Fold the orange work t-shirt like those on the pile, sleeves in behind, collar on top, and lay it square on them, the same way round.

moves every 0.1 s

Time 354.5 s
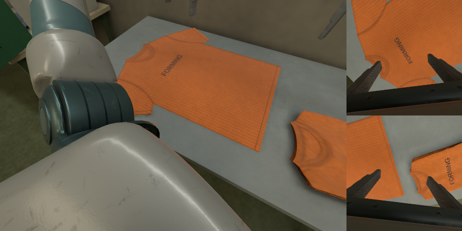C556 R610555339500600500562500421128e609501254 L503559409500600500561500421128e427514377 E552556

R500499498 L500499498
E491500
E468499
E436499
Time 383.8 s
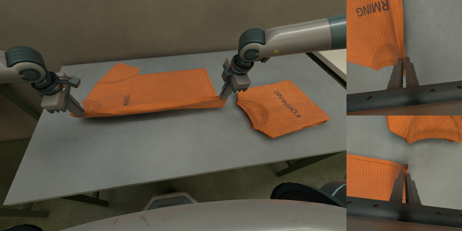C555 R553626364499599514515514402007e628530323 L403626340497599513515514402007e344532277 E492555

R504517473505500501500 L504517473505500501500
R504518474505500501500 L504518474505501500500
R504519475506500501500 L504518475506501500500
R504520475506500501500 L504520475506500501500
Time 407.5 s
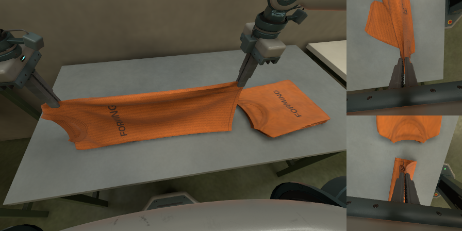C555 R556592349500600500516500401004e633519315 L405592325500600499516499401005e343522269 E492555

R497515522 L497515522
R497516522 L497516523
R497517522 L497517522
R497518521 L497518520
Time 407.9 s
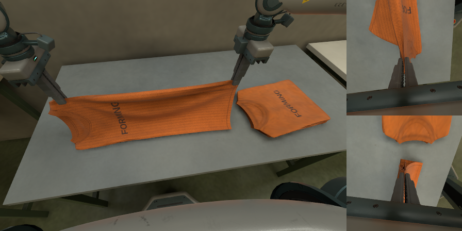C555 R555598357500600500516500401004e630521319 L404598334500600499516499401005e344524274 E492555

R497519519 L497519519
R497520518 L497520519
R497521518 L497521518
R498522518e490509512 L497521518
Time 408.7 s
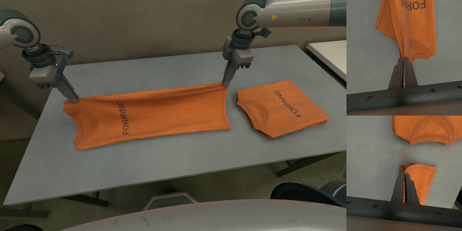C555 R553612370500600499516499401004e623527327 L402612346500600499515499401005e348531283 E492555

R497521518495500499500 L498521518495500499500e514507523
R498521519495500499500 L497520518495500499500
R497519519495500499500 L497519519495500499500
R497519519495500499500 L497518520495500499500
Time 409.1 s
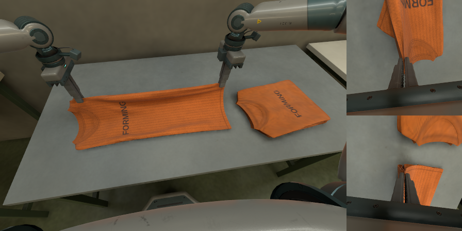C555 R552621377501600491516491402004e617531332 L401620353501600491515491402005e353533291 E492555

R497517521495500499500 L497518521495500500500
R497517522495500499500 L497517522495500500500
R497516523495500499500 L497516523495500500500
R497517522495500499500 L497516522495500499500
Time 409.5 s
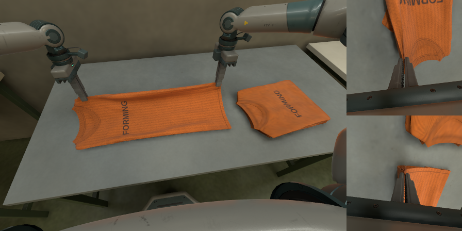C555 R551627384502599485516484402004e609536338 L399627361502599485515485402005e359538299 E492555

R496517521495500499500 L497516521495500499500
R497518520495500499500 L497518520495500499500
R497519518494500499500 L497520518495500500500
R498521516495500499500 L497520517495500500500
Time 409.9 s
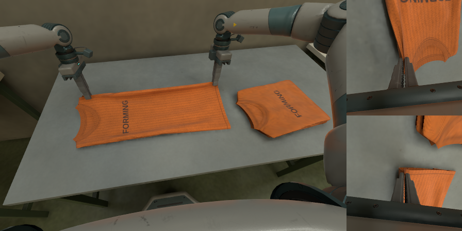C555 R550633392503597478515477404004e599542343 L398633368504598478515478404004e366543306 E492555

R498521514495500499500 L498520515495500500500e527518523
R499519512496500499500 L499518512496500500500e525515521
R499516510496500499500 L499517510496500500500
R499513507497500499500 L499513507
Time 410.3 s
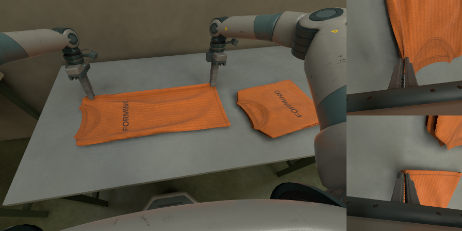C555 R549639396504596472515472405004e590548347 L398639372504596473515473405004e373548313 E492555

R499511505 L499511505498500500500
R499508503499500499500 L499507503
R500505502 L500504502499500500500
L500502500
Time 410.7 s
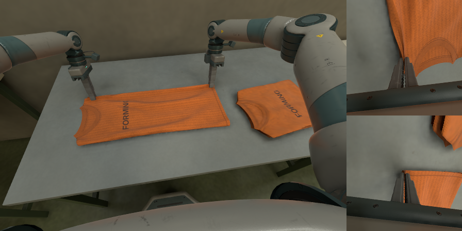C555 R548643398505595470515469406004e586552348 L397643375504595470515470406004e377551315 E492555

hold
hold
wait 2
R499499500 L500499500
L501500501499500500500
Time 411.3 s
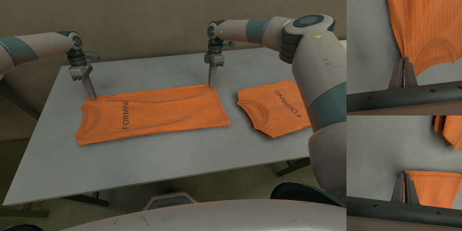C555 R548644399505595470515469406004e585552348 L397643375504595470515470406004e377552316 E492555

R498499501 L501500502
R498499502500500500510 L501500503500500499510
R498499503501500501506 L500499503501500500505
R499499503502500501506 L500499502503500500505
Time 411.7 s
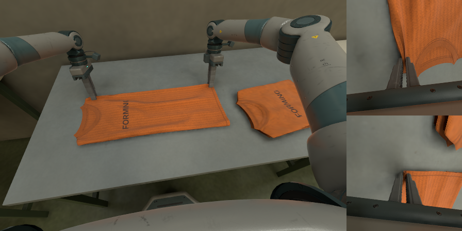C555 R548644400505595470515470406010e584552348 L398644376505595470514470406010e379553316 E492555

R499498502503500501500 L500499502503500501500
R500498502504500501515 L500498502504500501510
R500498502504500501500 L500498502504500501500
R500499504504500501509 L499498503504500500509
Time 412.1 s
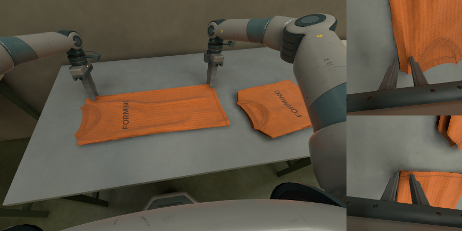C555 R548644401504596474515474405039e586552348 L397644378504597474515474405039e377552316 E492555

R499497506506500501500 L499498506506500500500
R499496508507500501509 L499496508507500501509
R499493509509500501500 L499494509508500501500
R499491507509500501503e507490499 L499491508509500501503
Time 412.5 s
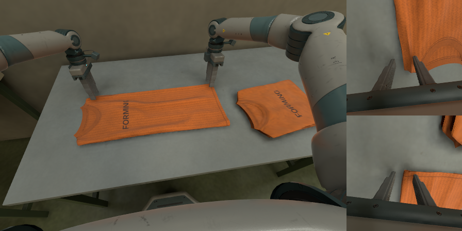C555 R547642404503598482515482403051e589550347 L397642381503598482515482403051e375550314 E492555

R499488505508500501500e508488497 L499488505508500501500
R500485502507500501503 L500484501507500501500
R500481499506500501500 L500481499506500501500
R501478498506500501500 L500478498506500501505
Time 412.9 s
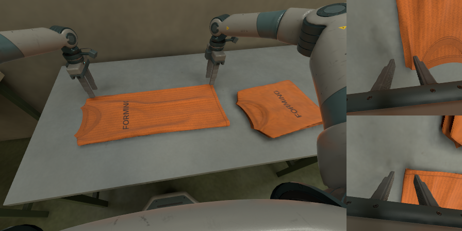C555 R547638405502600490516490402054e593545345 L397638382501600490515490402056e371547311 E492555

R501478498506501501500 L501478498506500501500
R500479497505499501504 L501479497506499501500e492487493
R498482494504494501500 L504482497504493501500e496487495
R495485489502488501500 L506484498502487500503
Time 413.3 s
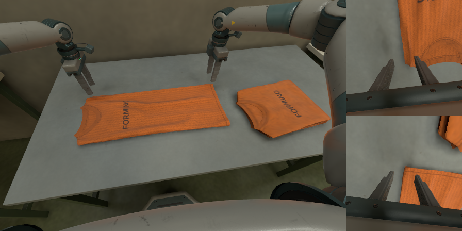C555 R547632405501600496517496402058e598540343 L397632381500600496517496402056e367541307 E492555

R491487481501484501500 L513486499501483500500
R487488474501482501503 L519488500501482500500
R482487466501481501500 L526488500501482500500
R478488460500481501500e505488496 L530488500501482500503
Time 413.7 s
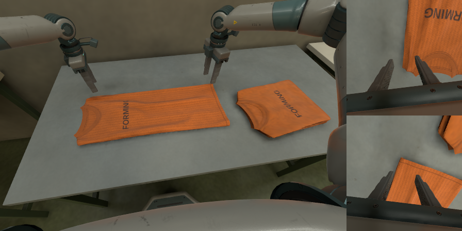C555 R542627395500600498539498408061e602537341 L404627381501600498539498408062e368538308 E492555

R474489454500481500500 L534488501501481501500
R471489452500481500500 L537490501500481501500e520490514
R469491449500481500500 L540491502500481500500
R468491449500481501504 L541492502501481500500
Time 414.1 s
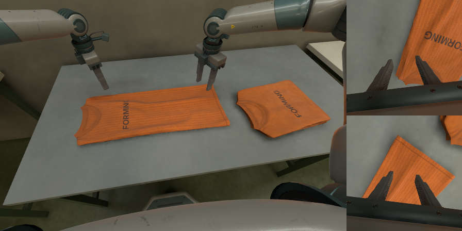C555 R533624381501600499557499418061e603532340 L415624382501600498557498418062e373535312 E492555

R467493450500481501500 L542492502501481500500
R467494452500481501505 L541494501501482500504
R467495457500481501500 L539495501501482500500e525495516
R468496461500481501500 L537497501501481500500
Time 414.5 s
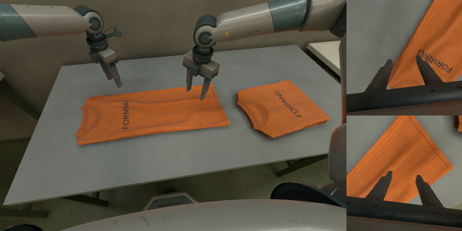C555 R521622364500600500576500435066e600530341 L430622383500600500575500434066e380533316 E492555

R467498466500482500500 L535498501500481500500
R467500468500482500500e473497510 L534500501500481500500
R464502470499481500500e467500512 L536502501500482500500
R462504470499481500500e464501512 L537504501500482500500
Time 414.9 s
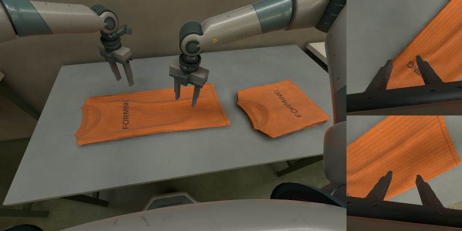C555 R509622353500600500588500453066e591529345 L442623384500600500588500453066e388532321 E492555

R460505470499481500500e462503512 L539505501500481500500
R459506471500481501503e458504511 L539507501500481500503
R458507472500481501500e457507511 L539507501501481500500
R459507473500481501500e457507509 L538507501501481500500
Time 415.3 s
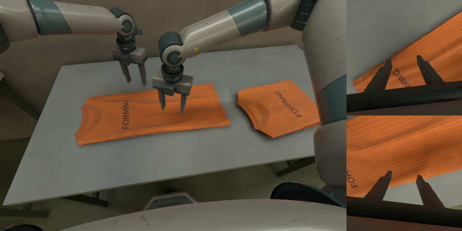C555 R495625344500600500597500474069e577529348 L455625385500600500597500474069e398532326 E492555

R461508474500482500500 L536507501501481500500
R464507477500482500500 L533507500500482500500
R468506480500481500500 L528506500500482499500e526503509
R473505483500481501500 L524505500500482499500e523504508
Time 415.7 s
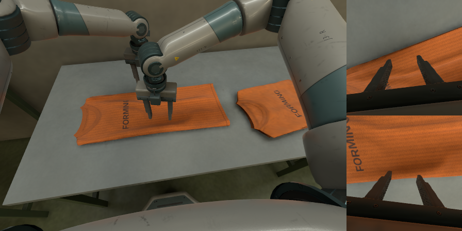C555 R483627336501600500600499496069e563531350 L466628386500600499600500496069e407533329 E492555

R480504487500481501500 L518503500500481500500e518502505
R486503491500482501500 L513502500501482500500
R493501495500488500500 L507501500501487500500
R497500497500494500500 L503500499
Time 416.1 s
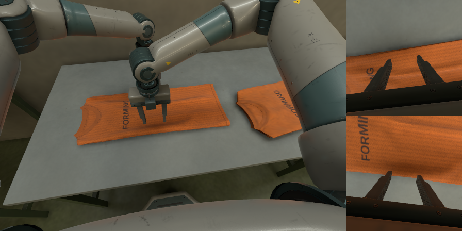C555 R479629333500600500599500514069e557533351 L470629386500600500599500515069e412533330 E492555

hold
hold
hold
R500501499 L500501499
R500505499 L500504499
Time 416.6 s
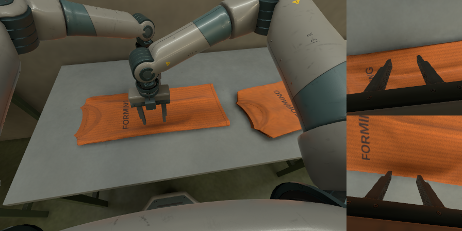C555 R479629333500600500599500515069e556533351 L470629386500600500599500516069e412533331 E492555

R500511500 L500510499
R501517500 L501516499
R501522501 L501522498
R501525501501499500500 L501525498
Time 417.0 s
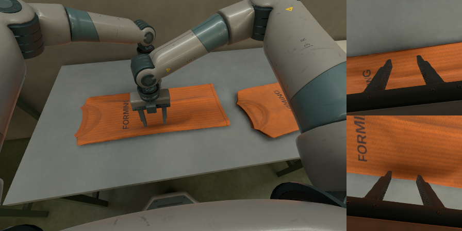C555 R479635334500600499599500515069e556537351 L471635386500600500599500516069e412536331 E492555

R501524500 L501524498
R500522499 L501521498e506516503
R500517500 L501516498e507511503
R501512499 L500510498500500500500
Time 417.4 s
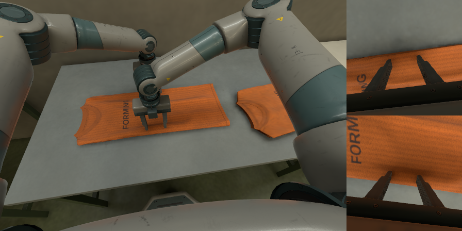C555 R479642334500600500599500516069e555542352 L471642386500600500599500516069e414541332 E492555

L500505498
hold
hold
hold
R500500499 L500500499
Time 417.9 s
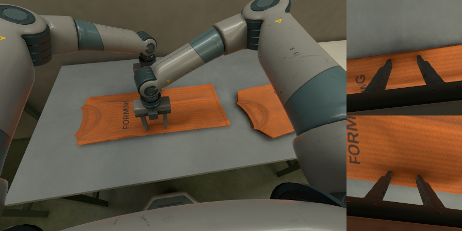C555 R479643334500600500599500516069e555543352 L471643385500600500599500516069e414542332 E492555

R500501499 L500502499
L500503499
R500501499 L500504499
R500501499 L501503499
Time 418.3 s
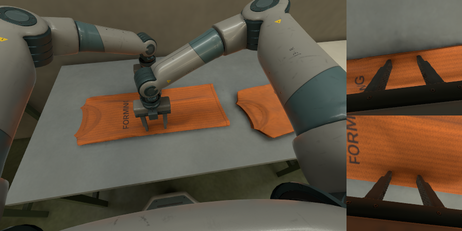C555 R479644334500600500599500516069e555543352 L471645385500600500599500516069e414543332 E492555

R500502499 L501503499
L500503499
L500504499
L500504499
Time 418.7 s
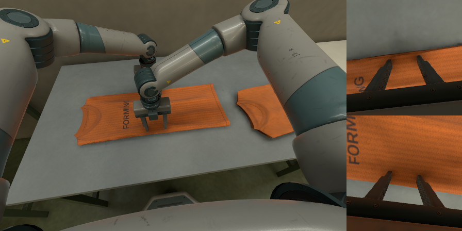C555 R479644334500600500599500516069e555544352 L471646386500600500599500516069e414544332 E492555

R500501499
hold
R500502500 L500502499
hold
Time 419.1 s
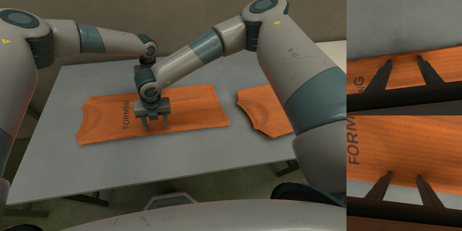C555 R479645334500600500599500516069e555544352 L471646386500600500599500516069e414544332 E492555

hold
hold
hold
R501500499500500500492 L500502499500500500492
R501501499
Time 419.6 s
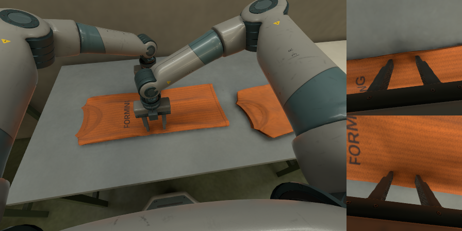C555 R479645334500600500599500516061e555544352 L471646386500600500599500516061e414544332 E492555

hold
R500501499
R500501499500500500493 L500503499500500500492
R500502499
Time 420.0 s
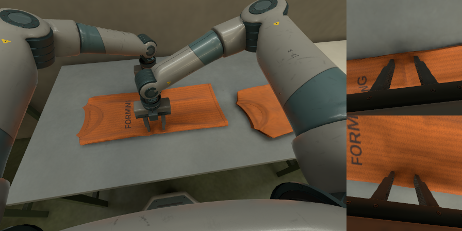C555 R479646334500600500599500516054e555545352 L471646386500600500599500516053e414544332 E492555

hold
hold
R500502500500500500492 L500502499500500500492
L500503499
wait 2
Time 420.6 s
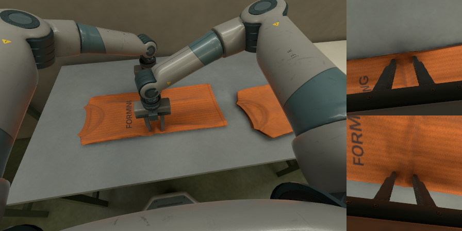C555 R479646334500600500599500516046e555545352 L471646386500600500599500516045e414544333 E492555

R500502499500500500491 L500503498500500500492
hold
hold
hold
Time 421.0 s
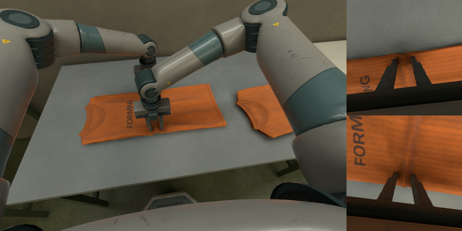C555 R479646334500600500599500516037e555545352 L471646386500600500599500516038e414544332 E492555

R501502499500500500493 L500503498500500500492
hold
hold
hold
R500502500500500500490 L499503499499500500490
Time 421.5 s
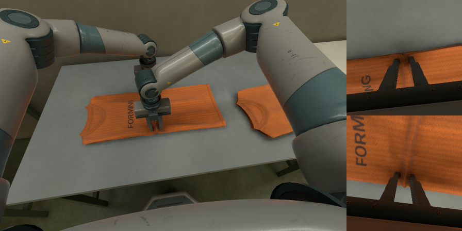C555 R479646334500600500599500516031e555545352 L471646386500600500599500516030e414544332 E492555

R500502500500500500490 L499503499499500500490
hold
hold
R501502499500500500493 L500503498500500500494
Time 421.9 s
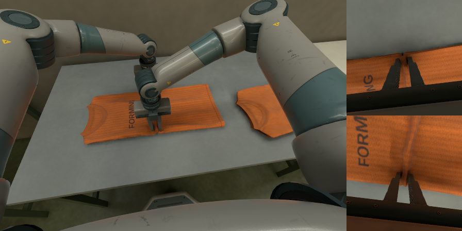C555 R479646335499600500599501516022e555545352 L471646386500600500599500516021e414544333 E492555

hold
R501502499500500500492 L500503498500500500492
hold
R500502499500500499495
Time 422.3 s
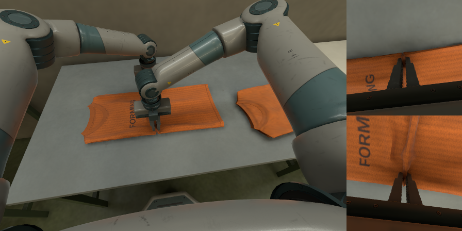C555 R479646334499600500599501516010e555545352 L471646386500600500599500516008e414544332 E492555

R500502499500500499495
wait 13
R501503499
hold
R501502499
hold
L499504499
hold
L500503499
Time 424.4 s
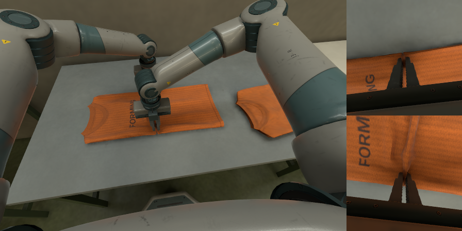C555 R479646335500600500599500516009e555545352 L471646386501600500599500516008e414544333 E492555

R500503499
hold
hold
hold
R501502499
hold
hold
hold
hold
hold
R500503499
hold
hold
R501502499
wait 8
R500503499
hold
hold
R501502499
hold
hold
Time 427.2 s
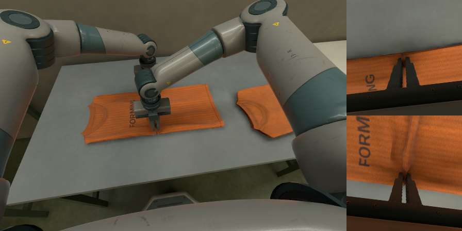C555 R479646334500600500599500516009e555545352 L471646386500600500599500516008e414544333 E492555

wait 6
R500501499 L499502498
R500499499 L499500498
R499495499 L498496498
R498491499 L497492498
R497486498 L497485498
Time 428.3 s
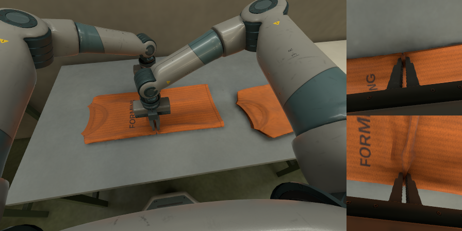C555 R479645334500600500599500516009e554544352 L470645385500600500599500516008e413543332 E492555

R497481498 L496480498
R496476498 L495475498
R495472498 L494473498
R494469497 L493470498
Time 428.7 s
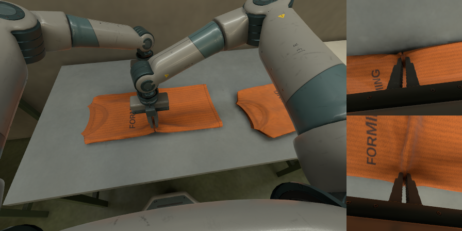C555 R477637334500600500599500516009e554540352 L469638385501600500599500516008e411539331 E492555

R493468498 L493467499e494481496
R493467498 L493466498e495480496
R493466497 L493465498
R494466497 L493466498
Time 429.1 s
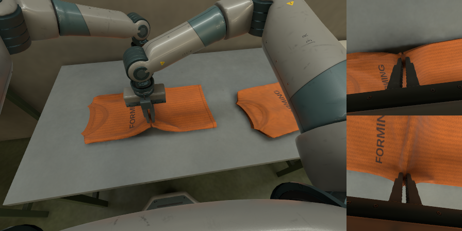C555 R475626333500600500599500516009e553533351 L467627385501600500599499516008e408532329 E492555

R493466497 L492465498
R493466498e497479496 L493466498
R493466498e497480496 L492465498
R493466498500501500500e497479495 L493466498500500501500
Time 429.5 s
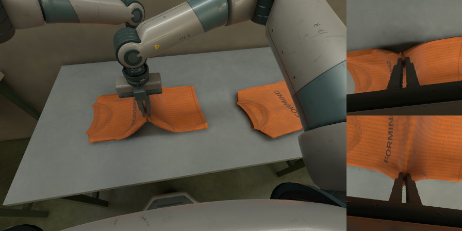C555 R472615333500600500599500516009e552525349 L464615385501600500599499516008e405525327 E492555

R493466497 L492466498
R493466498 L493466497e497483494
R493466498 L492465498e497482494
R492466498 L493465498
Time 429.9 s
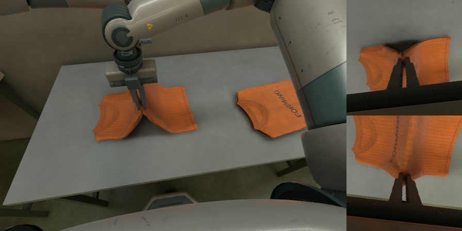C555 R470605333500600500599500515009e551518347 L461605384500600500599500516008e403518324 E492555

R492466497 L493466498
R492466497 L493466498
R492467497 L492466498
R493468498 L493467498
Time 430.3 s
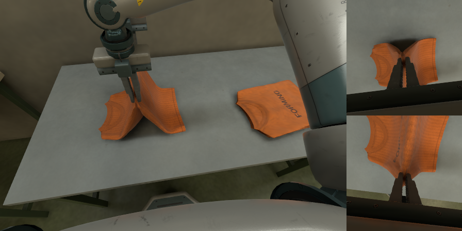C555 R467592332500600500599500515009e550512345 L459593384500600500599500516008e401513322 E492555

R493470498 L493469498e500486494
R494472498 L494472498
R495476498 L494476498
R496480498 L496479498
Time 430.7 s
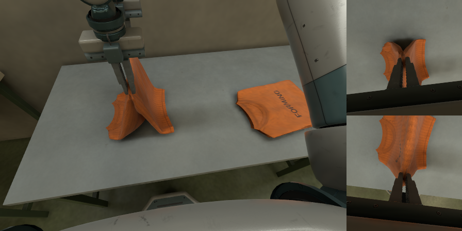C555 R465583332500600500599500515009e548507344 L456583384500600500599500516008e400508320 E492555

R496484498 L497484498
R497489498e497494497 L498488498
R499492498 L499492499
L500495499
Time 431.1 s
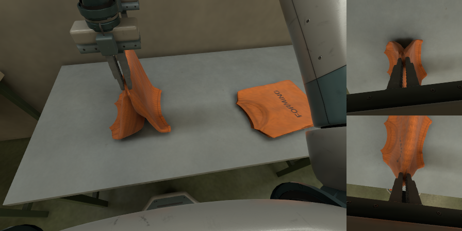C555 R463578331500600500599500515009e547505342 L455578383500600500599500515008e400506319 E492555

R501497499
hold
hold
hold
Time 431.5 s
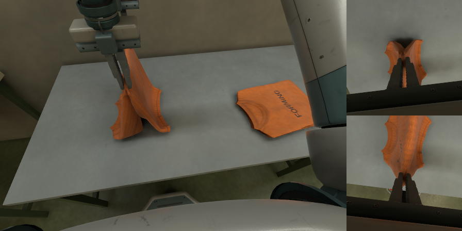C555 R463578331500600500599500515009e547504342 L455578383500600500599500515008e400506319 E492555

hold
hold
hold
L501499498
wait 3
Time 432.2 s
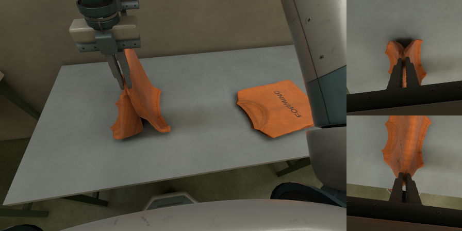C555 R463578331500600500599500515009e547504342 L455578383500600500599500516008e400506319 E492555

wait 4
R501496499e501499501 L501496499e502498502
R501490499e501492501 L501489499e502492502
R501481499e501483501 L501480499e502483502
R501472498e500476500 L501472498e502476501
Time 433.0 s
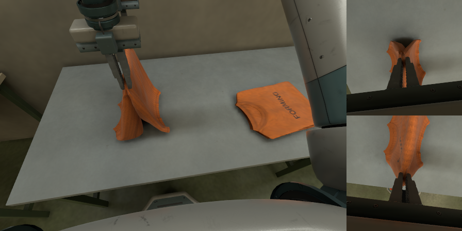C555 R463578331500600500599500515009e547505342 L455578383500600500599500515008e400507318 E492555

R501466498e501473500 L501466498e503473501
R501466498e500473500 L501466498e503474501
R501469499e500475500 L501469499e503475502
R501473499e500476501 L500473499e502477502
